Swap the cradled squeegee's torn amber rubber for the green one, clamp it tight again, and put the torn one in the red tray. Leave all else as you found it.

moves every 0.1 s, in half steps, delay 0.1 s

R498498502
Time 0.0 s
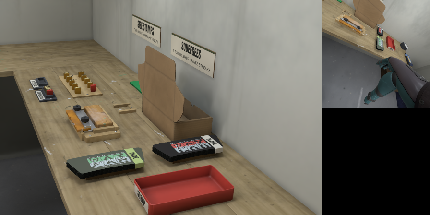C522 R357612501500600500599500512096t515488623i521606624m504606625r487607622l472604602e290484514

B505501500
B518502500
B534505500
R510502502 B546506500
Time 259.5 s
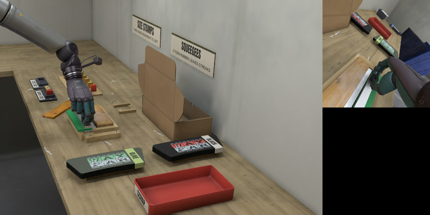C522 R444644574501600501541500409021t514527624i523562625m506563625r490543556l478542551e364542563

R495496503500652502500e579600541
R495496503500618502500
R495496503500570502500
hold
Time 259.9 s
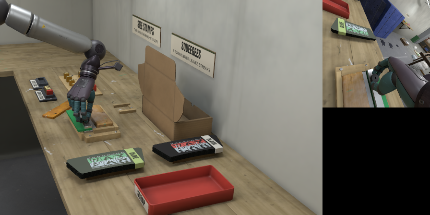C522 R444644574501600500460500408020t514527624i524561625m506564625r490543556l478542551e377557570

Rt503506499i499498499
Rt503507499i499497499m500494498
hold
hold
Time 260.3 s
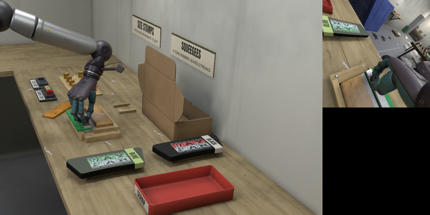C522 R444644574501600499449500414020t514528624i524562625m507565626r490543556l478542551e378559571

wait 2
R500498500500528500500
R500498500500550500500
R498498500500548500500
hold
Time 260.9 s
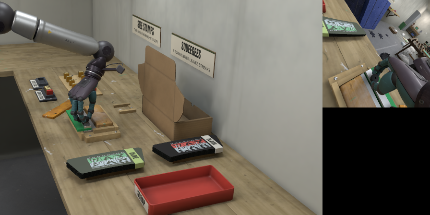C522 R444644574500600499439500421020t514528624i524562625m507565626r490543556l478542551e380562572

Rt505507499m499493498
hold
hold
hold
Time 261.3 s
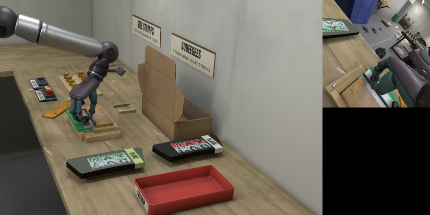C522 R444644574500600499430500429020t514528624i524562625m506565626r490543556l478542551e381564572

hold
Rt502504499i500499500m500497499
R498498500500492500500t499500500i499500500m501500500
R500498500500458500500t500498500i500502500m500502500
R498498500500418500500t500496500i500504500m500504500e469446493
R498498500500390500500
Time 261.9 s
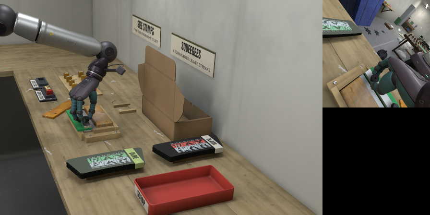C522 R444644574500600499439500421024t514526624i524563625m506566626r490543556l478542551e380563572

R496496499500378500500t500499500i500503500m500503500r500499502l500499501
R498496500500374500500t501500500i500503500r500497503l501498503e439422470
R498498500500372500500t501501500m500500499r500499503l501498506
R498498500498372500500r500499506e435436452
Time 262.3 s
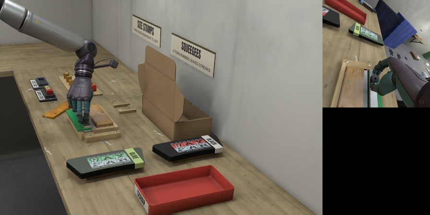C522 R444644574500600500504500400030t514524624i524568625m506570626r490541558l478540553e372550569

R496498501498380500500
R496498501498414500500r500499504l500500502
R496498501500452500500r500500502
hold
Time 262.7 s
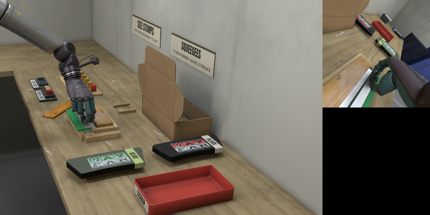C522 R444643574500600499561499421030t515524624i524568625m506569625r490540564l478539558e362540561

Rr500500501l501500501
R498498498r500500501
Rr500500501
Rl500500501
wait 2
R498500500500502500500t500505500i500496500m500495500
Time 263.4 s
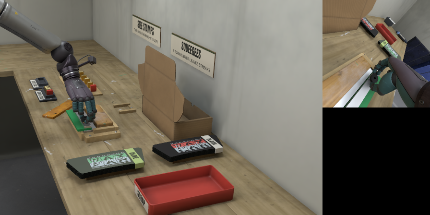C522 R444643574500600500565500424029t515524624i524568625m506569625r490540566l479539559e360539560

hold
R496500499502502500500t500499500i500496500m500495500
R498498498502504500500t500499500i500496500m500495500
R498498498500512500500i500496500m500495500
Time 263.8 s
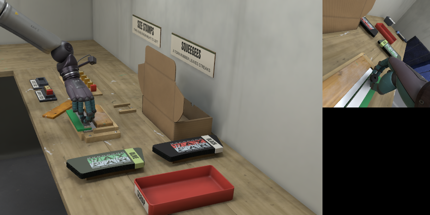C522 R443644574500600500564500423024t515526625i524564625m506564625r490540566l479539560e360539560

R498500500500528500500i500501500m500495500
R498500502500562500500t500506499i499499500m500499499e535528524
R498500502500594500500t501510498i499498499m500498498r500500497l500500497
R498500502500618500500t502510498i499496499l501500497
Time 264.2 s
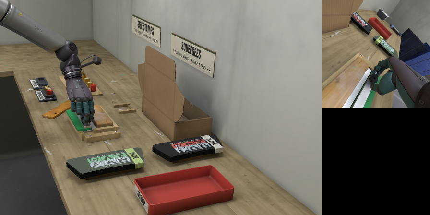C522 R443644574500600500546500411022t513526624i524563625m506562626r490540566l478539560e362541562

R498498500500628502500t504509498m500496498r500500497e570574543
R498498500500632502500t506509498r500500497l501501498
R496498499500624502500i500498499m499494497l501500498
R496498501500588502500i500499500m499493498r500500497l500500498
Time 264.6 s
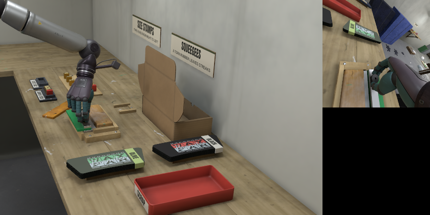C522 R444644574500600500475500403021t512527624i523562625m507564626r490540562l479540556e373552569

R498498502500548500500t506508498r500500497l500500498
hold
R498498498500506500500t507507499i499496499m500495498r500501497l500501498
hold
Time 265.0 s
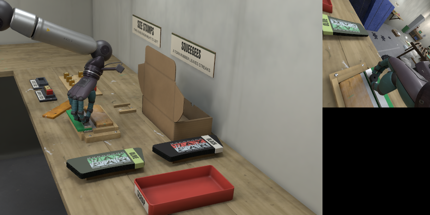C522 R443644574500600500448500414020t512528624i524563625m506562625r490540559l479540553e378559572

hold
Rr500501499l500501499
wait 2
R500500498500528500500r499501499l500500499e515528495
R500500498500550500500
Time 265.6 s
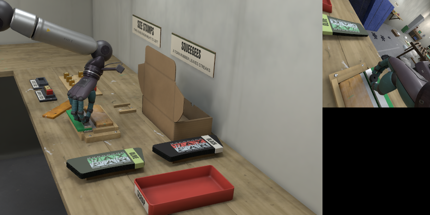C522 R443644574500600500448500415020t512527624i524563625m506562625r490542556l478542551e378559572

R500500498500550500500
hold
R498498500
hold
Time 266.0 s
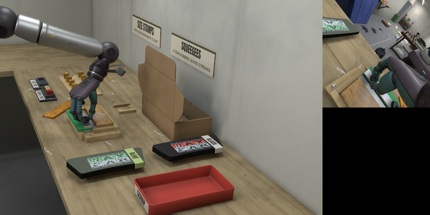C522 R444644574499600500429500429020t516527624i524562625m506563625r490542556l478542551e381564571

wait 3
R498498500500498500500t501504499i500499499m500497499
R498498500500490500500t499500500i500499500m500499500
R498500500500452498500t500498500i500502500m500502500
R498500500500412498500t500496500i500504500m500504500e463438494
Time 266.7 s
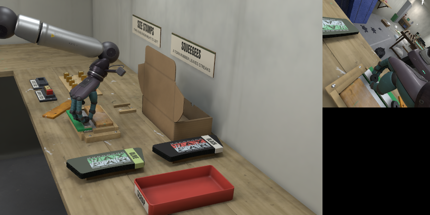C522 R444644574499600500430499428021t516527624i524562625m507564626r490542556l478542551e381564571

R498498500500380498500
R498498500500366500500t500498500i500504500m500504500e438414474
R498496500500362500500t500501500r500497503l500499501
R496498501498368500500t499501500r500498506l501498505
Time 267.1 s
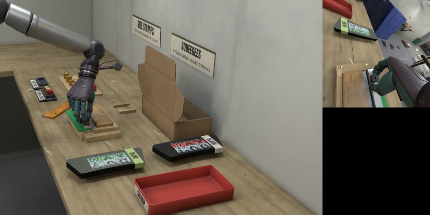C522 R444644574500600501481501402029t516523624i524567625m507568626r490542556l478542551e374552569

R496498501498404500500t499501500i500501500l501499504e448450468
Rl501498504
R498498502r500500502l501498503
Rr500500502l501499503
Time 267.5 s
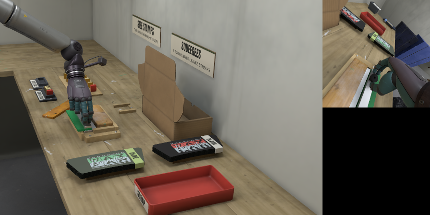C522 R443644574500600500540500408030t515524624i524569625m507569626r490540561l478540555e365543564

Rr500500502
Rr500500502
Rr500500502l500500501
Rr500500502
Rl500501501
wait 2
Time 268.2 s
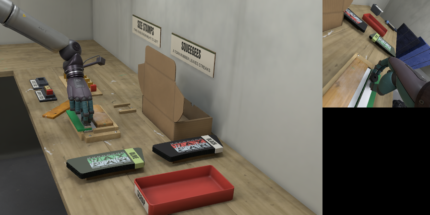C522 R443644574500600500541500409030t515524624i524569625m507569626r490540566l479539559e364542564

R498500498502500500500t500505500i500496500m500494500
hold
R500500498502502500500t500505500i500496500m500494500
Rt499500500i500496500m500494500
R500500498500512500500t500501499i499500500m500499499
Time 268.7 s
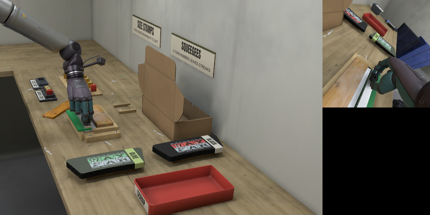C522 R443644574500600500541500409022t515527625i524565625m507564626r490540566l479539559e364543564

R498500500500530500500t501507498i499499499m500498498r500500499
R498500500500568500500t501512497i499498499m499497498r500500497l501500497
R498498498500606500500t502510498i500497499e558560534
R500498498500632500500r500500497
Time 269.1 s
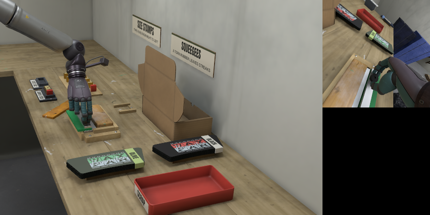C522 R443644574500600501526501403021t514528624i523564625m506563625r490540565l479539559e367545566

R498498498500636502500t506509498m500495498r500500497l501500498
R496498501500600502500l500500498
R496498501500556502500r500500497l500500498
Ri499497499l500500498
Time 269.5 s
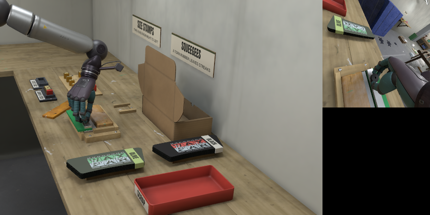C522 R444644574500600501457501410020t513529624i524564625m506563625r490540561l479539555e377557571

R498498498500508500500r500501497l500501498
hold
hold
Rt507508499r500501498l500501498
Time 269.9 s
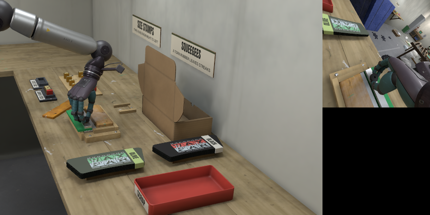C522 R443644574500600501449500414020t513529624i524564625m506563625r490541558l478540553e378559572

hold
hold
Ri499496499r500502499l500501500
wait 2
R500498498500528500500e515526495
R500498498500550500500
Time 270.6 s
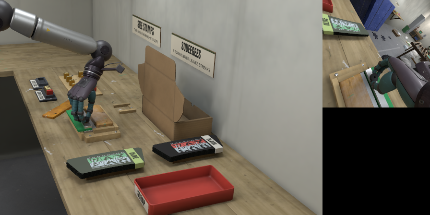C522 R443644574500600501448500414020t513529624i524564625m506563625r490543556l478542551e378559572

R500498498500548500500
R498498498500530500500
R498498498
hold
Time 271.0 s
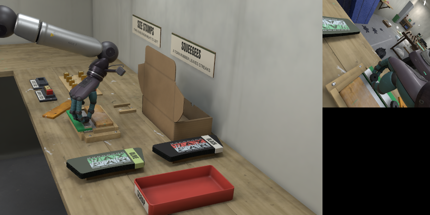C522 R443644574500600501431500428020t512529624i524564625m506564625r490543556l478542551e381564571

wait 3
Rt504504499i499498499m500497499
Rt500501500i500499500m500499500
Rt500498500i500502500m500502500
Rt501496500i500504500m500505500
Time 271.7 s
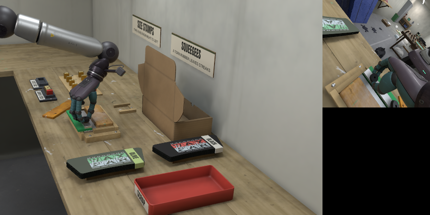C522 R443644574500600501430500429021t510528624i524565625m506564625r490543556l478542551e381564571

Rt503489500i500512500m500512500r500499502l500499501
Rt504482500i500516501m500517500r500496504l501498505
Rt503487500r500499505l500499503
Ri500506500r500499503l501498503
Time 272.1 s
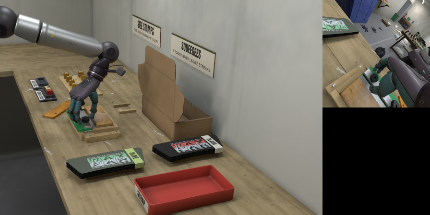C522 R444644574500600501429500429050t513514624i524579625m506579625r490540559l478540554e381564571

Rt501499500r500500502l501498503
Rr500500502
R498496500r500500502
R498490500r500500502l500500502
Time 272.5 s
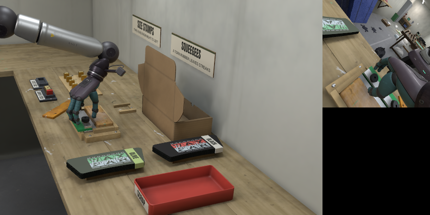C522 R444644574500600501429500429056t515511624i524582625m506583625r490541562l479538557e381564571

R495482503500496500500r500500502
R491474510500486500500r500500502
R482470527500470500500r500500502l500501501
R469468548500448500500
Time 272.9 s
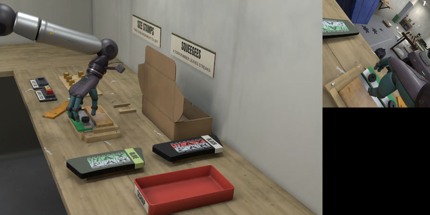C522 R443641575500600501433500426056t515511624i524582625m506583625r490540565l479538559e380562572

R453474569500426500500e449426517
R441482587498404500500e437416516
R434490602498388498500e430416517
R430494609500380500500e427420514
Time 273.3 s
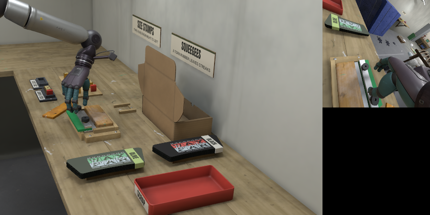C522 R436637587500600500470500405056t515511624i524582625m506583625r490541566l478539560e373551574

R428498611500378500500e428430510
R426500610500378500500e431438507
R426510608500380500500e438450502
R428522607500382498500e451462501
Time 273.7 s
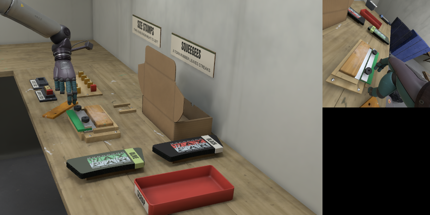C522 R424637605500600500539500408056t515511624i524582625m506583625r490541566l478539560e361538576

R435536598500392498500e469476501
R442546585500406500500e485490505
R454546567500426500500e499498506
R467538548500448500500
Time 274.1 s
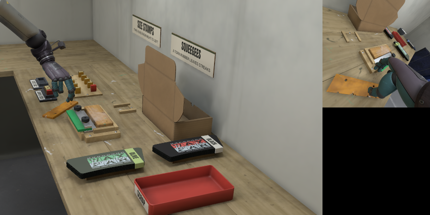C522 R414643621501600499585499447056t515511624i524582625m506583625r490541566l478539560e354533577

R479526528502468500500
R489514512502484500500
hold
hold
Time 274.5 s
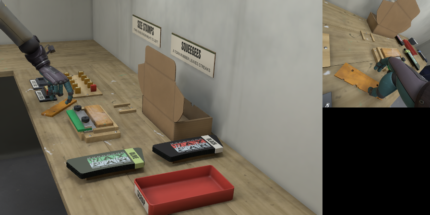C522 R410648627500600500593500464056t515511624i524582625m506583625r490541566l478539560e355534578

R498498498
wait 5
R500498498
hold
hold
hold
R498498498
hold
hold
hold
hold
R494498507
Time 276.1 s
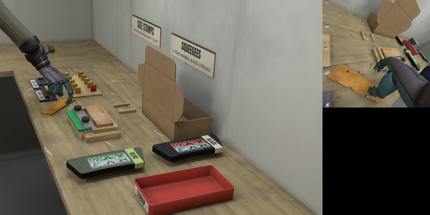C522 R411648626500600500593500464056t515511624i524582625m506583625r490541566l478539560e355534577

R490500516500498498500
R485500529
R481500537
R483500539498498500500
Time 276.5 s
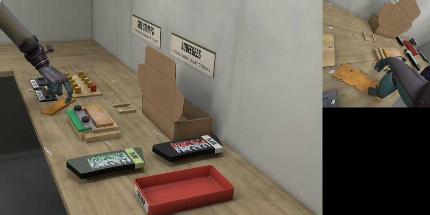C522 R409648630501600500594499465056t515511624i524582625m506583625r490541566l478539560e355534579

R484500533
R489500520
hold
hold
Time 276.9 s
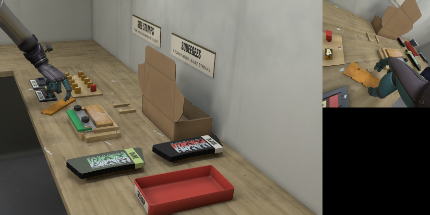C522 R407648635501600499594499465056t515511624i524582625m506583625r490541566l478539560e356535582

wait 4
R498508498
R498520500
R498534500
R498542500e528526511
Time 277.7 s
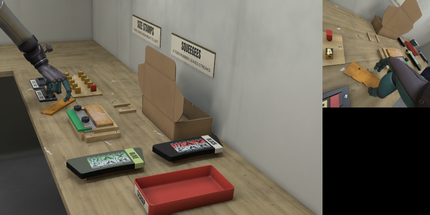C522 R407649635501600499594499465056t515511624i524582625m506583625r490541566l478539560e357536583

R498538500
R498528498502500498500
hold
R498506498
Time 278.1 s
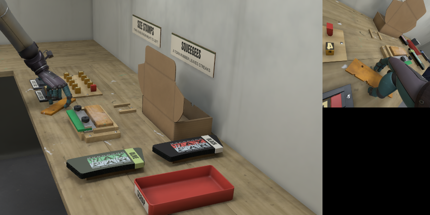C522 R407656635501600499594499465056t515511624i524582625m506583625r490541566l478539560e361540585

hold
hold
Rt500505500i500495500m500495500
hold
Ri500495500m500495500
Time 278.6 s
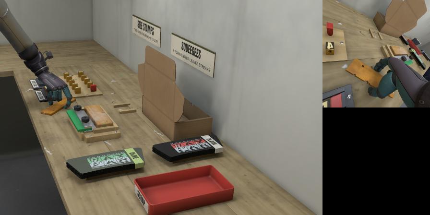C522 R407656635501600500594499465055t515511624i524581625m506582625r490541566l478539560e361540585

Ri500495500m500495500
Rt500505500i500501500m500495500
Ri500502500m500495500
Rt501500500m500498500
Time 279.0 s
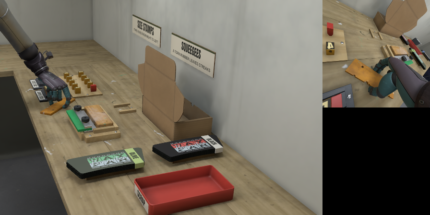C522 R407656635501600501594499465048t514513624i524577625m506575625r490541566l478539560e361540585

Rt501507500i500495500m500497499
Rt501514498i499492499m500495498r500500497l501500497
Rt502519498i499490499m500493498
Rt501518497r500500497
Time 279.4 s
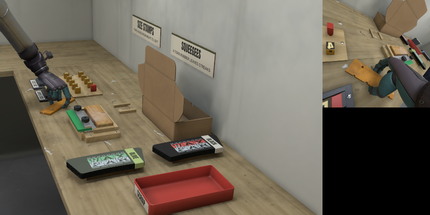C522 R407656635501600501594499465044t515514624i523574625m506574625r490541564l479539558e361540585

R498496498t501519497i499492499m500491498r500500497l501500498
R500490498l500500498
R500476498i499491498r500500497l500500498
R498460498r500500497l500500498
